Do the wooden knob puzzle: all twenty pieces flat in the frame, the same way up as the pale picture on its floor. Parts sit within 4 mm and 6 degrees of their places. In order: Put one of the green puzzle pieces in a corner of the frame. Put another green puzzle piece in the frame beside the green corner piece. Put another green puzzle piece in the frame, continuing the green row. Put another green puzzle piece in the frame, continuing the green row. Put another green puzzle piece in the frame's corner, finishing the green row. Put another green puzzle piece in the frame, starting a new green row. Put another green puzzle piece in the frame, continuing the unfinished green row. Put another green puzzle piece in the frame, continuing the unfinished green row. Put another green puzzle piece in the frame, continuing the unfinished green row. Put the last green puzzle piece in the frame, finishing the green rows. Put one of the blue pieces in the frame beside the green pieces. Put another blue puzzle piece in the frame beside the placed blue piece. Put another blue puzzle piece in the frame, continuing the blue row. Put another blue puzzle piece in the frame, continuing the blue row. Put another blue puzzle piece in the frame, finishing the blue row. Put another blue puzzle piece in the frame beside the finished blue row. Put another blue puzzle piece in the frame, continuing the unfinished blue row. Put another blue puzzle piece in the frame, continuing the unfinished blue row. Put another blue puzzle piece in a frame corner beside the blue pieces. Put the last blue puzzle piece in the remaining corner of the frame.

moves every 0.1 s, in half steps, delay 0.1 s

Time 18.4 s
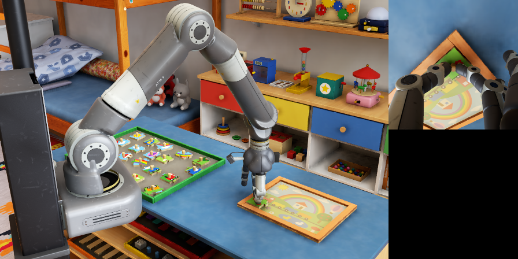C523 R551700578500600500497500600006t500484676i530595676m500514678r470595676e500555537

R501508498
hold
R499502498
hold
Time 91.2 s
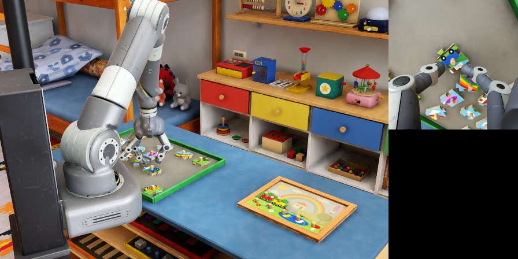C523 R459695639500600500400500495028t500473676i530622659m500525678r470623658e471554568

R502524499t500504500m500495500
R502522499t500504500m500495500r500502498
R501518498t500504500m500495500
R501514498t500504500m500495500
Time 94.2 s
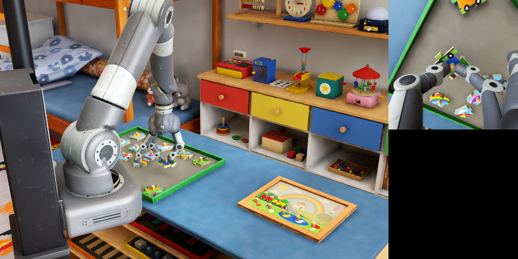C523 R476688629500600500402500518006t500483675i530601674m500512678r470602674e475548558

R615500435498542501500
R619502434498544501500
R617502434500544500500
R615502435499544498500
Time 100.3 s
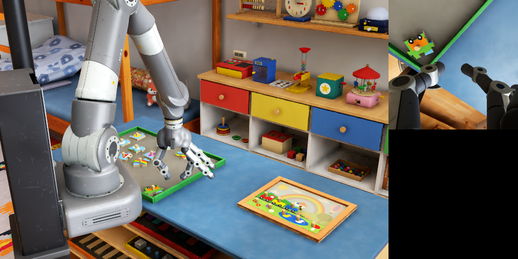C523 R481688596501600499600499491028t500473676i530624657m500525678r470621660e451536549

R434520515501532502500r500503497
R453528510501522502500
R474528505501514502500
R489522499r500503497
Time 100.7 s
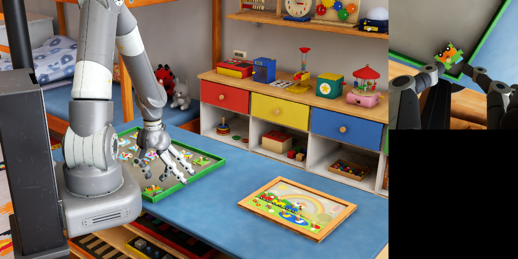C523 R465692601500600500594500465028t500473676i530624657m500525678r470620661e443537553

R499512498
Rr500503497
Rr500503497
Rr500506494
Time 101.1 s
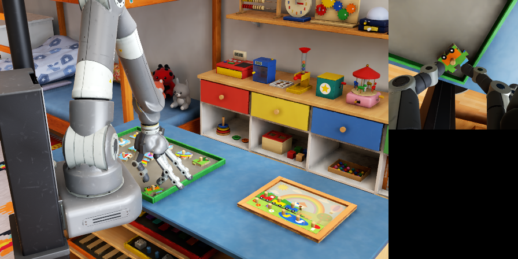C523 R464695601500600500593500462028t500473676i530624657m500525678r470618663e443538556

R501504498t500504500m500495500
R501510498
R499518498t500504500m500495500
R502524499t500504500m500495500
R502524499t500504500m500495500
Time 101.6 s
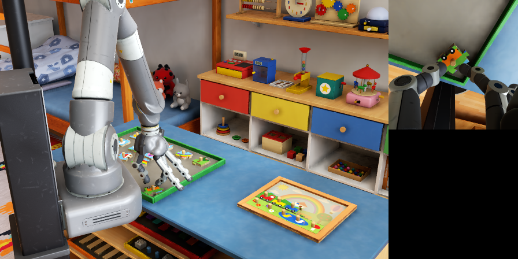C523 R463697601500600500593500463021t500476676i530624657m500520678r470619662e444539557

R501520498t500504500m500495500
R501514498t500504501m500494500
Rt500504501m500494500
Rt500505500m500494500
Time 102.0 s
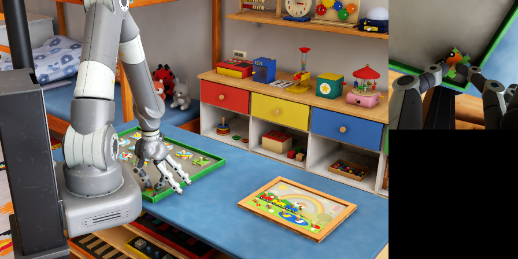C523 R463701601500600500593500462010t500481676i530624657m500514678r470619662e445542561

Rt500504498i500499501m500494497r500505496
Rt500507496i500494505m500487493r500501499
Rt500511495i500493506m500482491r500497503
Ri500492506m500483492r500493506
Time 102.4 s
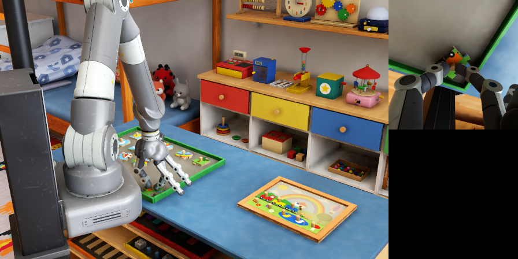C523 R463701601500600500593500462007t500482676i530623659m500512678r470620661e445542561

R501496498t500511496i500492506r500493505
R502488499i500492506r500493505
R501476498i500492505
R501470498i500492505
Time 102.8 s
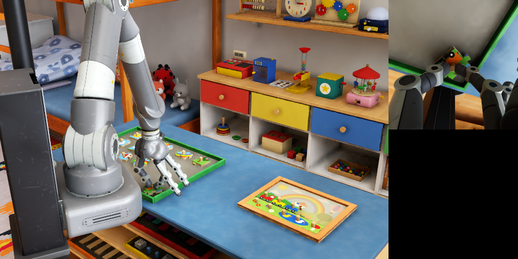C523 R463699601500600500593500462006t500482676i530613666m500512678r470609670e445541560

R501470498i500492505r500501499
R501476498i500492505
R501488498i500492504
hold
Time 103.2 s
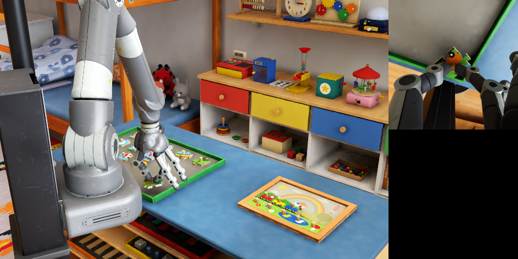C523 R463693601500600500593500462006t500482676i530603673m500512678r470604673e443537554

R502502499
Ri500497501
R501500498
R509494496500496500500
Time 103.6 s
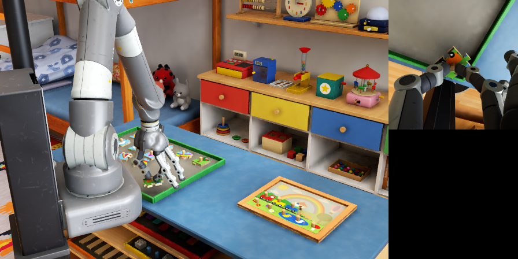C523 R463692601500600500593500462006t500482676i530596676m500512678r470603673e442537554

R523490492500492500500
R544488485500482500500
R565488479500470500500
R590490472500460500500
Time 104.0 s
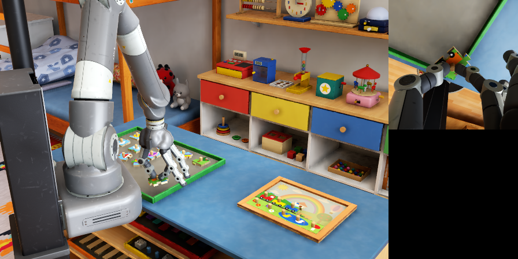C523 R470690599500600500596500473006t500482676i530595676m500512678r470603673e445536551

R609494467500452500500
R621500464500448500500
R626502461500444500500
R630502460500442500500
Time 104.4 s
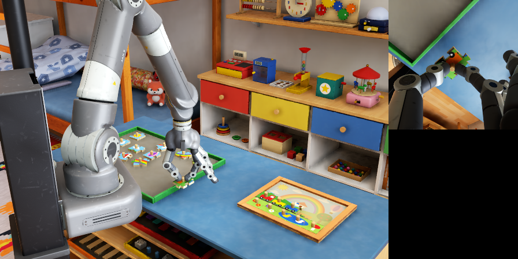C523 R494688591500600500600500509006t500482676i530595676m500512678r470603673e457536548

R632502457500440500500
R633502457499440498500
R634502459499440498500
R632502459500440500500
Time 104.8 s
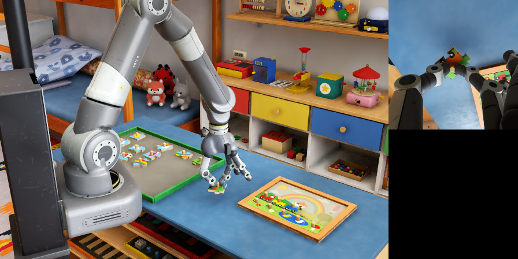C523 R522688582500600500585500553006t500482676i530595676m500512678r470603673e473540544

R634502459500440500500
R633502457502440499500
R632504459501440498500
R630504460499442498500
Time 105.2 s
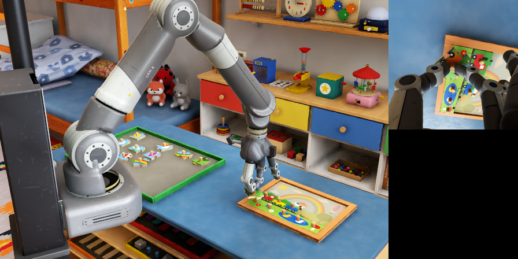C523 R551688573499600500553500585006t500482676i530595676m500512678r470603673e490548537

R624502461499444498500
R613504464501450498500
R599510468501456498500
R576518476500466500500
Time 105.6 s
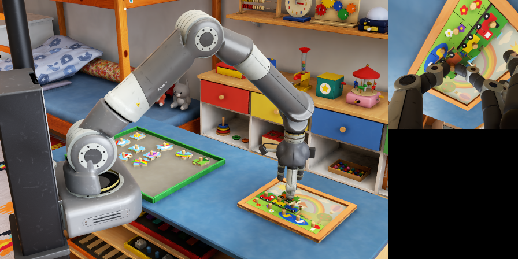C523 R577689564500600500515500599006t500482676i530595676m500512678r470603673e506558530

R558524483500474500500
R536524488499484498500
R517522494501492498500
R505514497
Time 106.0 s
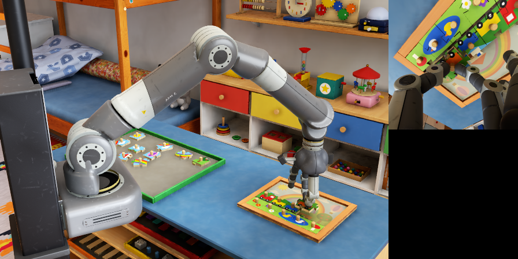C523 R588693561499600500497500600006t500482676i530595676m500512678r470603673e514568528

hold
hold
hold
R502510499
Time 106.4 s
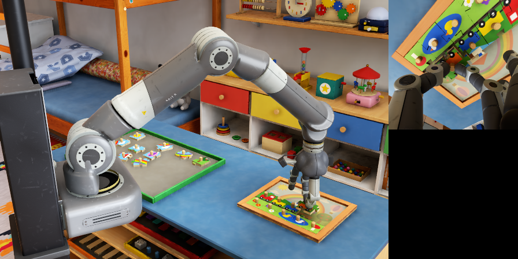C523 R588694561500600500496500600006t500482676i530595676m500512678r470603673e515569527

R502520499
R502522499
R502518499
R499516498
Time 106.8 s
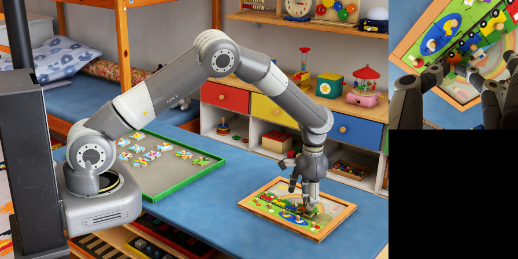C523 R588697561500600500497500600006t500482676i530595676m500512678r470603673e516570527

R499516498
R501514498
R502512499
R502508499
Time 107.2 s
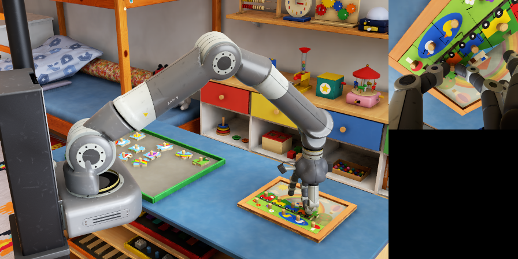C523 R588700561500600500497500600006t500482676i530595676m500512678r470603673e517572528

hold
hold
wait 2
R501504498t500506498m500492497r500503498
Rt500500499m500499500r500501500
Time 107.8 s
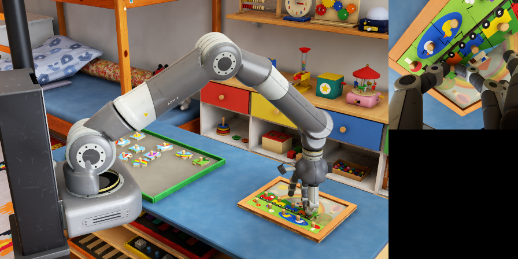C523 R588701561500600500497500600006t500482676i530595676m500512678r470603673e517572528

Rt500498500m500501500
Rt500497500m500502500
R499502498t500496500m500503499r500500501
R499498498t500492500i500508496m500510499r500506496
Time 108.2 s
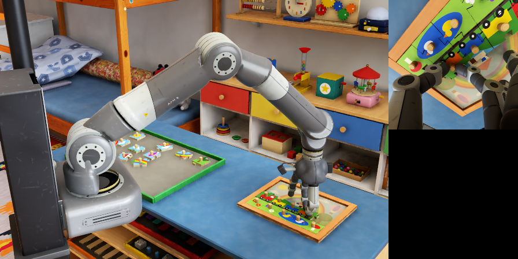C523 R588701561500600500497500600011t500480675i530595676m500514678r470603673e517572528

R500488500t500491500i500517491m500511500r500513491
R499476502t500496500i500517490m500508500r500510493
R487460514i500516489r500511492
R471450530i500514490r500509492
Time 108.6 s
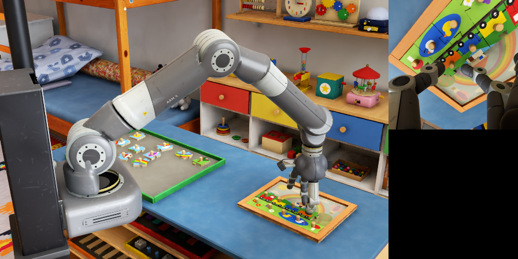C523 R588697562500600500497500600028t500473676i530611667m500524678r470614666e516570528

R449456559r500509493
R428476581i500506495
R415492594498502501500r500504497
R410498598
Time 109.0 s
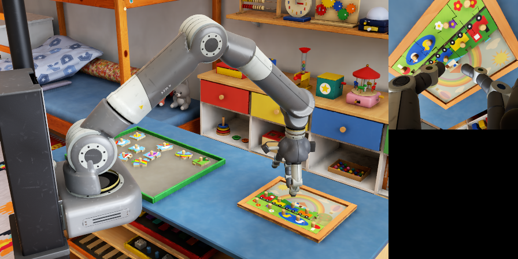C523 R575689576500600500497500600028t500473676i530623659m500525677r470623658e508562532

R410502598501502502500i500503497
R410502598
R410502598
R410500600500500500500
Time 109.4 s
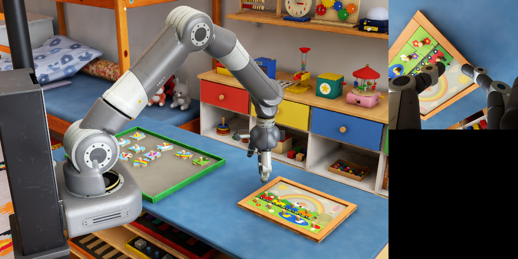C523 R555688599500600500498500600028t500473676i530622659m500525677r470624658e500558543

R410502598500502500500
R408502598r500501499
R408502600
R410502598e453518572
